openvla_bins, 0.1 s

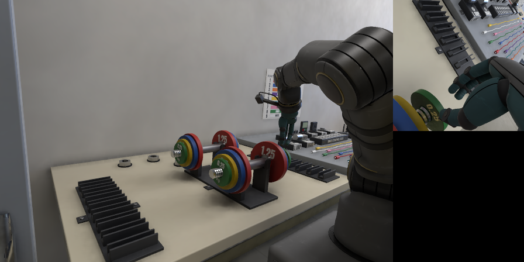R 281 35 731, -12 99 10, 60 -1 80, 23, tips 13 20 105, 20 55 105, 6 56 105. Base. Camera 301, 4 -98 -18

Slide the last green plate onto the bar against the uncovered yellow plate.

130 129 130 122 103 132 85 128 127 128 128 129 128 127 129 128 128 128 128
